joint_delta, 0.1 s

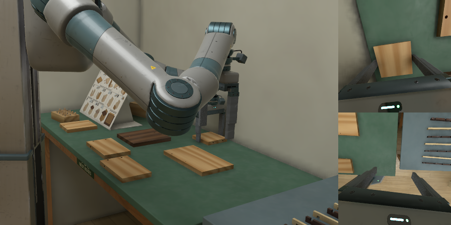R joints 50 40 -49 123 69 -115 45, 497 -222 280, 0 -1 -100, 39 -92 1, 128. L joints 36 41 -36 59 52 -79 -57, 621 519 15, 0 0 -100, -86 -51 0, 128. Torso joints 880. Base. Camera 276 -1310 599, 8 97 -25, 100 -7 3

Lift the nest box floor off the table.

L501499500496501500497460 B500500500
